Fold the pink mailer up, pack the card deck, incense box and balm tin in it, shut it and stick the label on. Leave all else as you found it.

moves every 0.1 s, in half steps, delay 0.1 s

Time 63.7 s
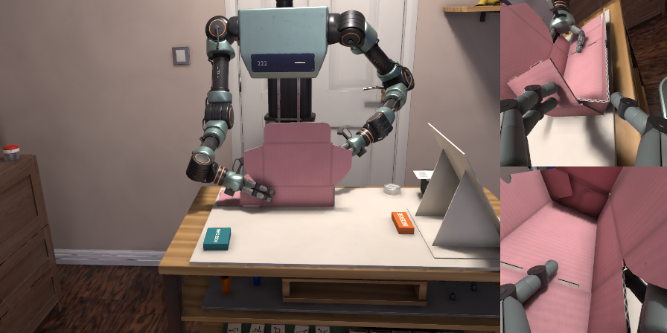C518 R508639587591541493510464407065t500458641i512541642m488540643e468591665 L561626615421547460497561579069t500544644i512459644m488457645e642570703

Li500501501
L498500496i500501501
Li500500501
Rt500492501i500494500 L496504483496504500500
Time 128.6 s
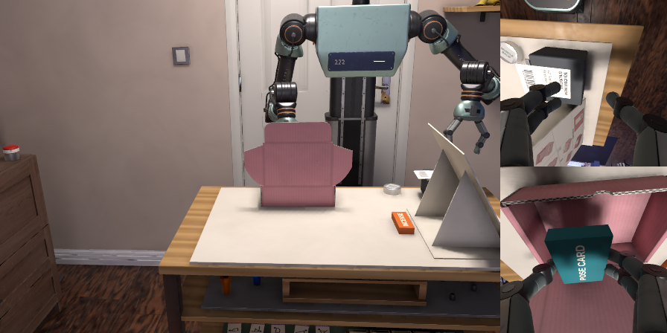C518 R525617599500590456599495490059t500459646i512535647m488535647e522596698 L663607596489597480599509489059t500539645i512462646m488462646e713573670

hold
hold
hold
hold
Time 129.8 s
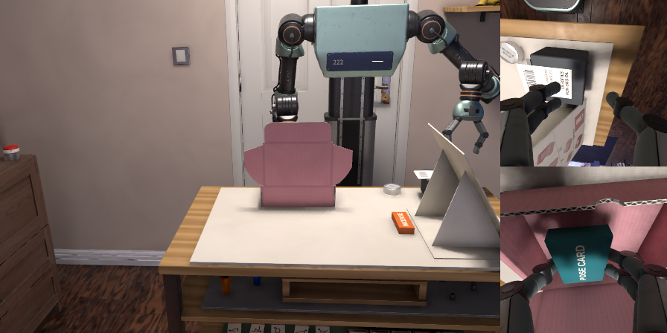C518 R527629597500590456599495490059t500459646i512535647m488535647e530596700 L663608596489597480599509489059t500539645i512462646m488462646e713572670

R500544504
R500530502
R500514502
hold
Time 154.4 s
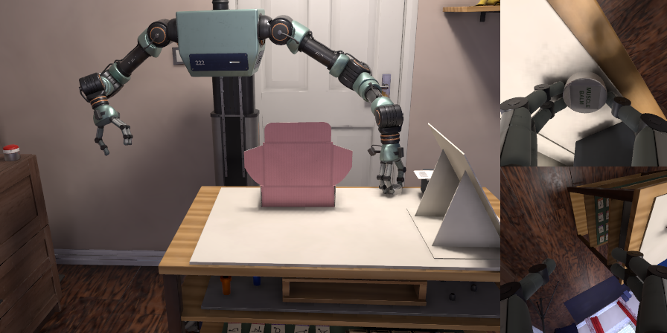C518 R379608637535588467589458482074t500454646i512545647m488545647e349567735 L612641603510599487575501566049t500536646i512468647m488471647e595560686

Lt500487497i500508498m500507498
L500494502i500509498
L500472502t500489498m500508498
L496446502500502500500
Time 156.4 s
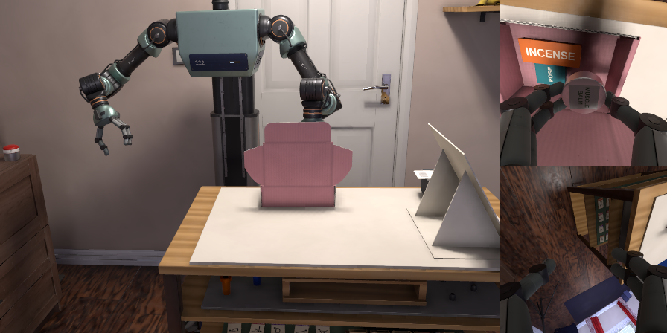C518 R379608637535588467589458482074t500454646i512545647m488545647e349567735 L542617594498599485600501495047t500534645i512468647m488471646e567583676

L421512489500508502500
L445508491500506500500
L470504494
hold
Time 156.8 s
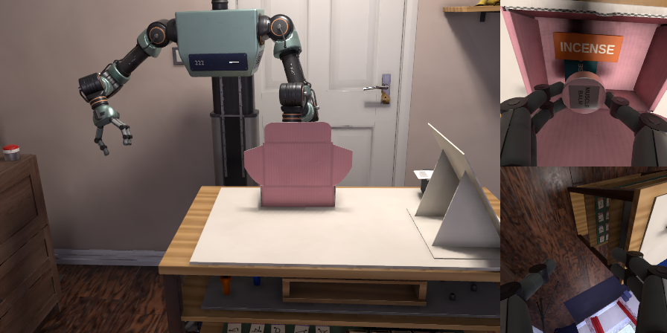C518 R378608637535588467589458482074t500454646i512545647m488545647e349567735 L526619591498599485600501491047t500534645i512468647m488471646e547590672

hold
hold
L502498502
hold
L500510502
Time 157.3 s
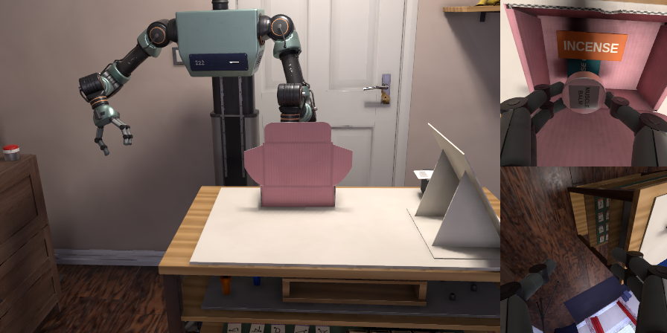C518 R379608637535588467589458482074t500454646i512545647m488545647e349567735 L526619591498599485600501491047t500534645i512468647m488471646e545591672

L502534502
L502554502
L502558502
L502550502
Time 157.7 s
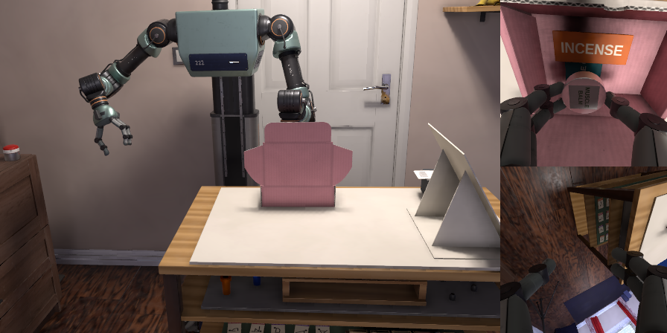C518 R379608637535588467589458482074t500454646i512545647m488545647e349567735 L526624591498599485600501491047t500534645i512468647m488471646e544591674

L502538502
L502522502
L500510502
hold
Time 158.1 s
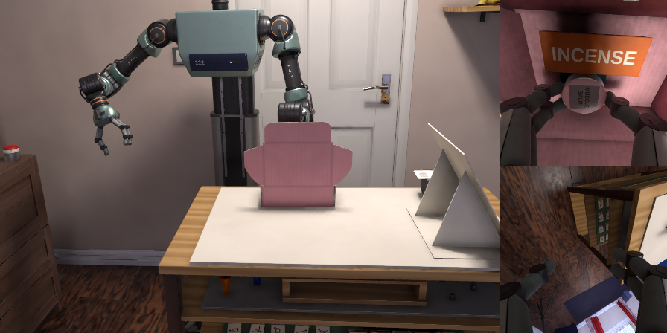C518 R379608637535588467589458482074t500454646i512545647m488545647e349567735 L526634591498599485600501491047t500534645i512468647m488471646e543593676

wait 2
Lt500494499i500505499m500504499
Lt500499500i500501500m500501500
Lt500501500i500499500m500499500
Lt500503500i500497500m500497500
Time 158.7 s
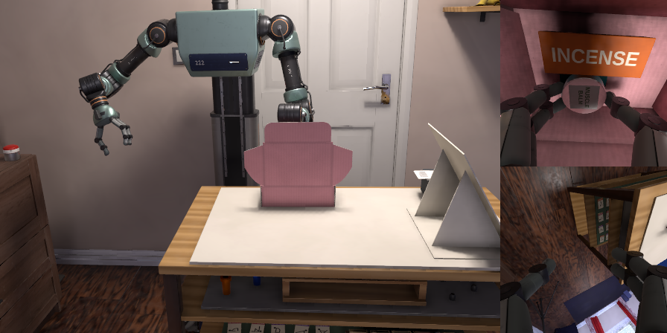C518 R379608637535588467589458482074t500454646i512545647m488545647e349567735 L526635591498599485600501491048t500534645i512467647m488471646e543593677

Lt500504500i500496500m500496500
Lt500507500i500493500m500491500
Lt500504500i500495500
hold
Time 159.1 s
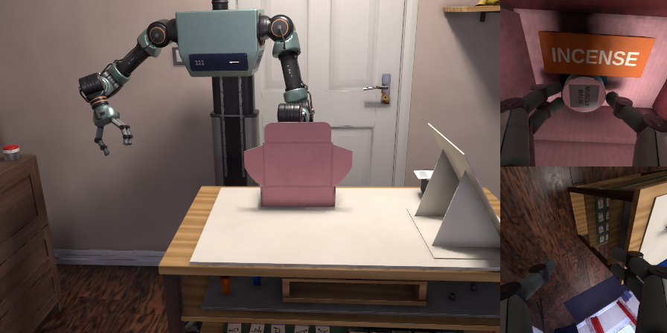C518 R379608637535588467589458482074t500454646i512545647m488545647e349567735 L526635591498599484600501491059t500540646i512462647m488465647e543593677

Lm500497500
hold
L502494502
L502484502
L502470502
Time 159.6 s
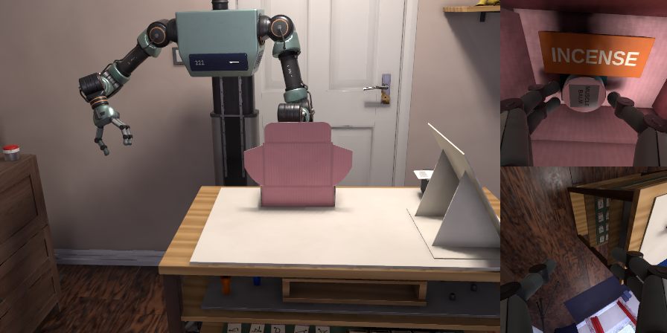C518 R379608637535588467589458482074t500454646i512545647m488545647e349567735 L526635591498599485600501491063t500541646i512461647m488461647e543593677

L502456500
L502442500
L500432500
L500442502
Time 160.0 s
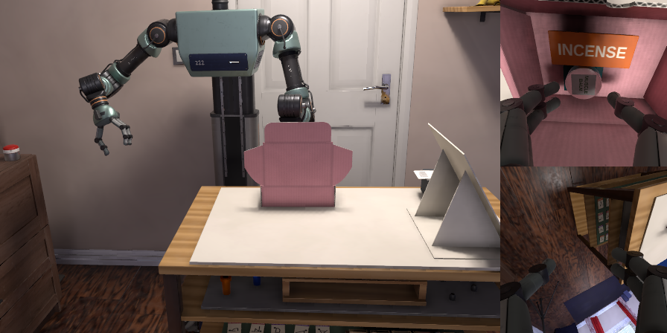C518 R379608637535588467589458482074t500454646i512545647m488545647e349567735 L526626591498599484600501491063t500541646i512461647m488461647e544592674

L502468502
hold
hold
hold
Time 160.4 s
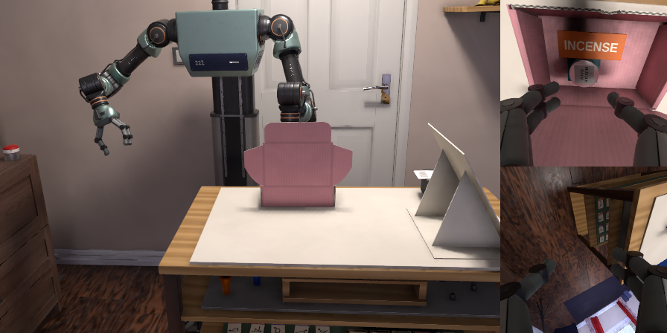C518 R379608637535588467589458482074t500454646i512545647m488545647e349567735 L526618591498599484600501491063t500541646i512461647m488461647e545590672

hold
R516488486509508489500t500503500i500497500m500497500 L489492529510482515500t500497500i500503500m500503500
R530476469521516478500t500512500i500488500m500488500 L475486555523464529500t500488500i500512500m500512500
R546466453532522468500 L470482565528456534500t500488500
R553462446539526462500t500512500i500488500m500488500 L469478559528456534500t500488500i500512500m500512500
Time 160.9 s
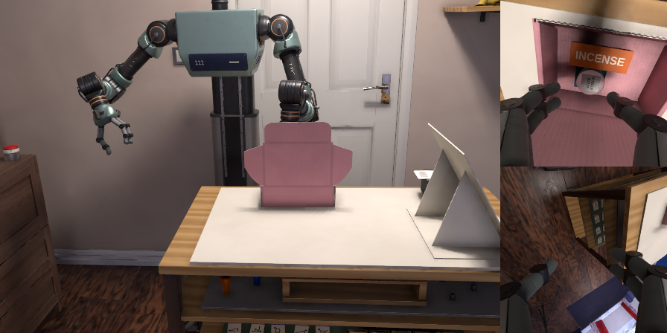C518 R381606634540587471584452474068t500457646i512542647m488542647e354574729 L523617597490599491599511503057t500538646i512463647m488463647e548590673

R555460444539528458500t500512500i500488500m500488500 L466472552528454534500t500497499i500502499m500502499
R555460448539528458500t500502500i500498500m500499500 L462466548528454536500t500494499i500505499m500505499
R552462450541528459500t500505499i500495499m500496499 L461464544528454536500t500499500i500501500m500501500
R550462450541530459500t500505500i500496500m500495500 L461464538528456536500t500495500i500504500m500504500
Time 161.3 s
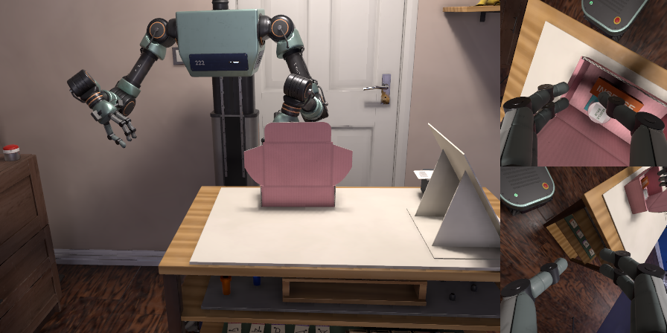C518 R393598623560578485560442445041t500470646i512528647m488529647e368582705 L515612607467594503587529539038t500528645i512473646m488473646e557588676

R550462450539530458500t500505499i500496499m500496499 L462466530528456536500t500499501i500502501m500502501
R551462448539530458500t500502500i500498500m500498500 L463468524528454536500t500497500i500502500m500502500
R552464450539530458500t500502500i500498500m500499500 L468472516528454534500t500501500
R552464450539530458500t500505499i500496500m500496500 L473476509528454534500
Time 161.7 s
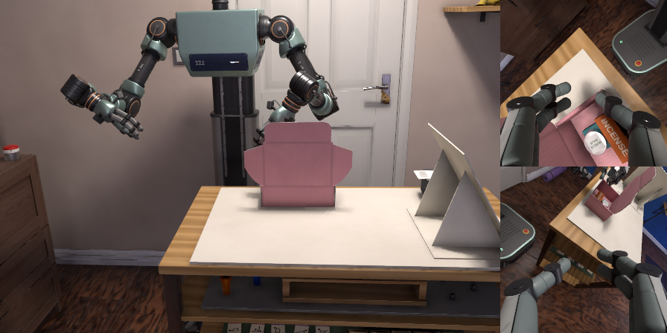C518 R404590612579560491529449419034t500474645i512525646m488526646e376581690 L507605614443582506561537570031t500524646i512476647m488476647e567585680

R553462448539530458500t500501500i500499500m500499500 L476478501528454536500
R550464452537526462500t500504499i500497499m500496499 L480484496526456535500
R541472463528522469500t500498501i500501501m500500501 L485488488526454535500
R527480475518516480500 L490490485528454534500
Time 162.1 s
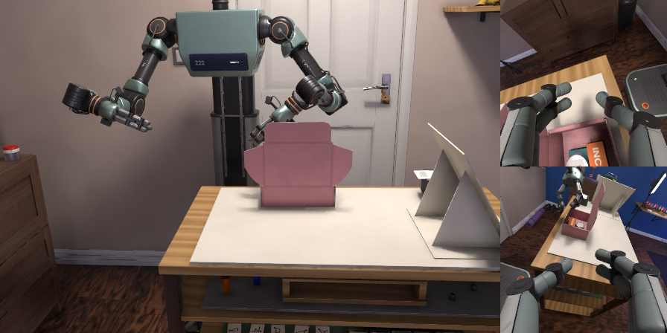C518 R415582601592538487499471404029t500477645i512523646m488524646e383579682 L501600614424565499526531591032t500525645i512476646m488476646e575581686

R513490490509508489500i500501501m500501501 L496492479528454534500
L501494476526456533500
L509496473524456533500
L513498473521462529500
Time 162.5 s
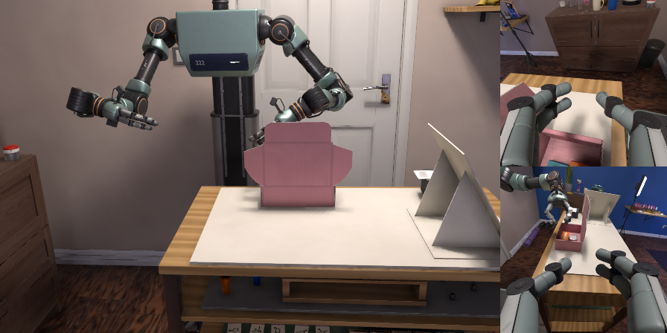C518 R419579597594530484490480402031t500475646i512524647m488524647e385579681 L500598609413547483488513598032t500525645i512476646m488476646e580578692

L510498485514476518500
L505498495
hold
hold
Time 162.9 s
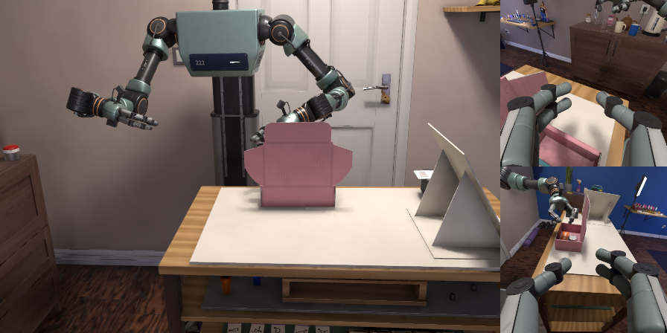C518 R419579597594530484490480403031t500475646i512524647m488524647e385579681 L502598605412538472469499595032t500525645i512476646m488476646e583577695

hold
L500498504
R500496504 L497498506
hold
hold
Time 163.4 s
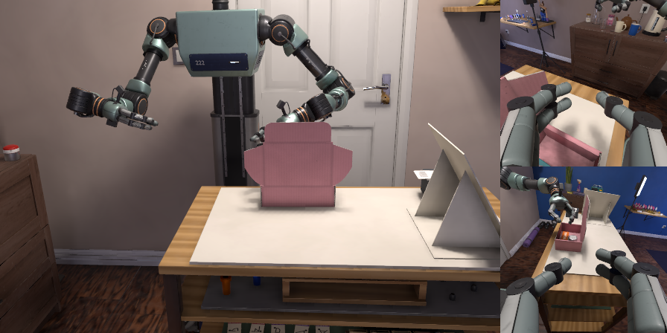C518 R419579597594530484490480403031t500475646i512524647m488524647e385579681 L501598605412538472470500595032t500525645i512476646m488476646e583577695

hold
B500503500
B500510500
B500522500
B501534499
